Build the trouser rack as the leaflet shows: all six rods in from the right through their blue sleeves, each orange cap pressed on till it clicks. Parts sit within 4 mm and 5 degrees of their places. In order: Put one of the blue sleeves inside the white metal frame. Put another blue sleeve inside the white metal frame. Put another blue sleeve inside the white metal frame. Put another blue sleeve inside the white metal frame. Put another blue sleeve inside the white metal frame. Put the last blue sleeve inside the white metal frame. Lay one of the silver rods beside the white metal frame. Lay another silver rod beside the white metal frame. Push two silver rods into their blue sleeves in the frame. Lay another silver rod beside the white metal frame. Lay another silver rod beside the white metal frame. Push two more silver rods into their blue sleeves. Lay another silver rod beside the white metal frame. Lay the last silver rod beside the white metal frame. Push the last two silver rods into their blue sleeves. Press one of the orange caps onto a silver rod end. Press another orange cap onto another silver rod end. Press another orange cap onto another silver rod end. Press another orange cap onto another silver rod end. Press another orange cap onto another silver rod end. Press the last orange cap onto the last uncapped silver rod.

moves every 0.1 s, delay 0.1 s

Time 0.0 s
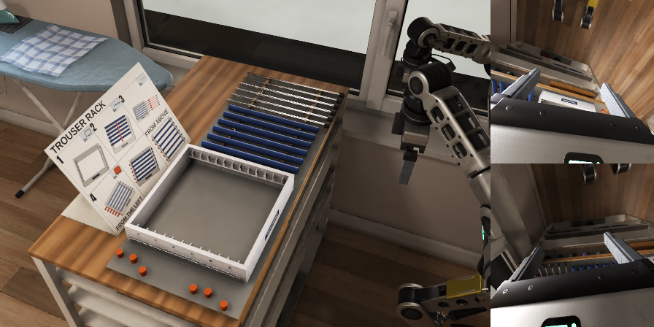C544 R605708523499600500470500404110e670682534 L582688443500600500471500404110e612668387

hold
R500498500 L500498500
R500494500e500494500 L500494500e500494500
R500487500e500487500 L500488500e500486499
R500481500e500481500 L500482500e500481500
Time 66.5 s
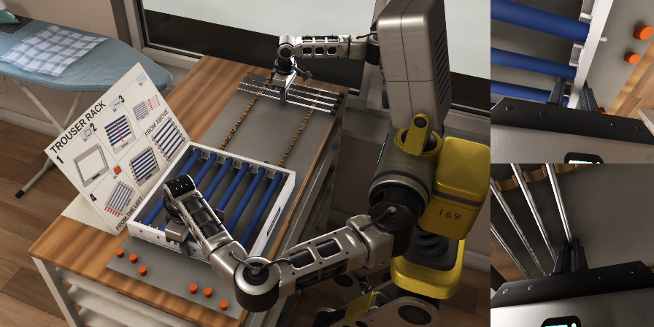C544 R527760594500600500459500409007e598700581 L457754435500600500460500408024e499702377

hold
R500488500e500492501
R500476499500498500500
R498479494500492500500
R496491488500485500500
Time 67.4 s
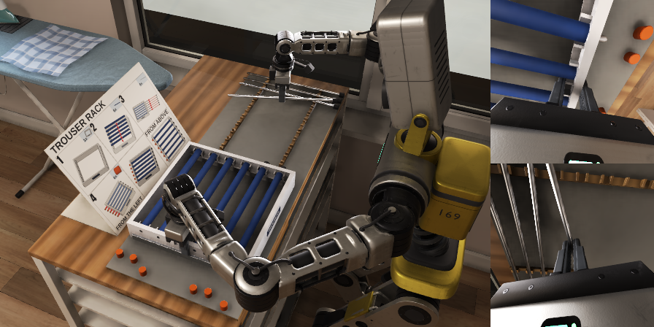C544 R524751584500600500500500400007e596697581 L457754435500600500460500408024e499702377

R494500479500474500500
R494500479500474499500
R494500479500474500500e493498498
R494501479500474500500e492497498
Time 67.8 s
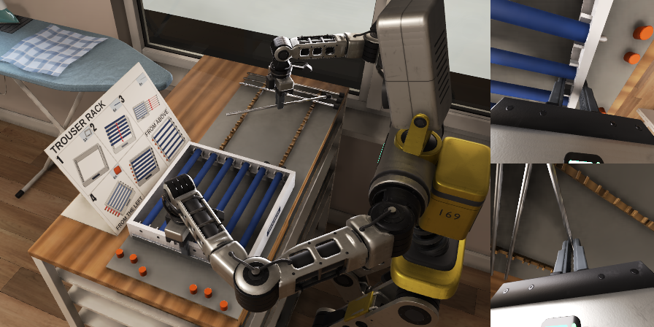C544 R522751576501600500534500406007e594697580 L457754435500600500460500408024e499702377

R494500480499474500500e492498498
R493500479499474500500e492500498
R493500479500474500500e490500497
R494500479500474500500e490500497
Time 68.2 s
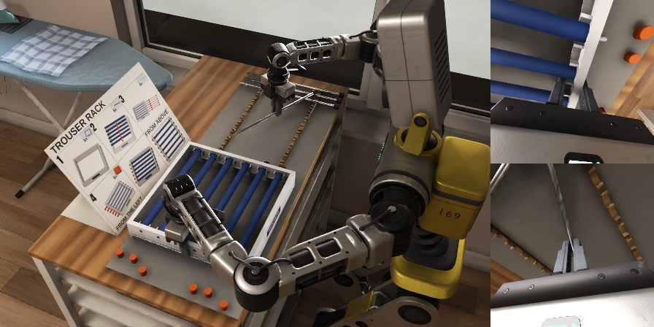C544 R519751567500600500568500427007e591697579 L457754435500600500460500408024e499702377

R494500480500475500500e491499497
R494500480500477500500
R493500479500484500500
R492500480500492500500
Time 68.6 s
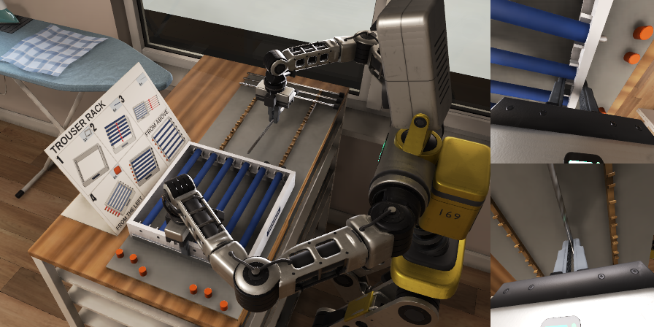C544 R517751557500600500590500456007e586696578 L457754435500600500460500408024e499702377

R494500487
hold
hold
hold
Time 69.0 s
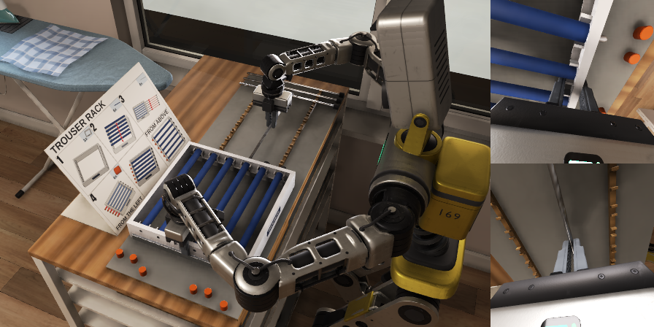C544 R515752553500600500592500460007e583697576 L457754435500600500460500408024e499702377

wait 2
R500500499
R499499497
R498499495
R498500496
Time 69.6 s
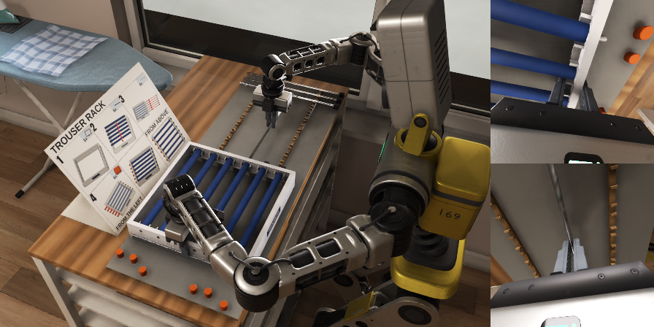C544 R514751552500600500592500460007e582696576 L457754435500600500460500408024e499702377

R498500495
R500500500 L500500500500500500500
hold
hold
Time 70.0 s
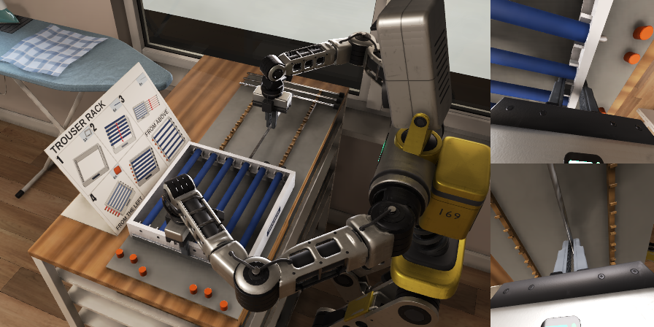C544 R514751552501600501592500460007e582697576 L457754435500600500460500408024e499702377

hold
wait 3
R501500502
R502500504
hold
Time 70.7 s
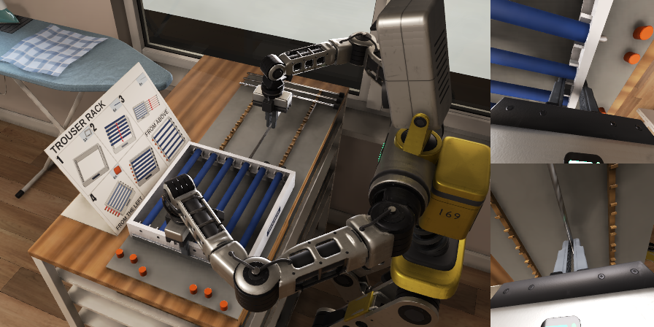C544 R515751553500600500592500460007e583697576 L457754435500600500460500408024e499702377

hold
hold
R500500499
R499499497
R498498496
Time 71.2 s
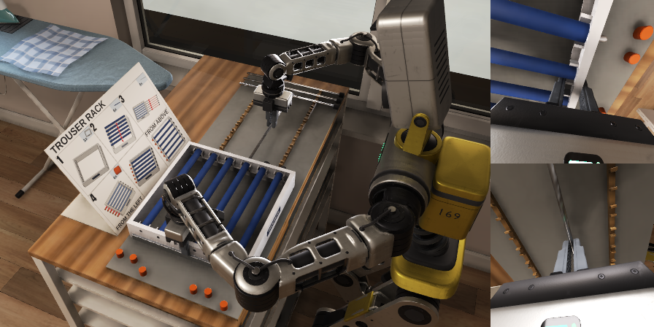C544 R515751553500600500592500460007e583697576 L457754435500600500460500408024e499702377

R498498496
R498500496
R497500494499500501500
R500500500500500500500
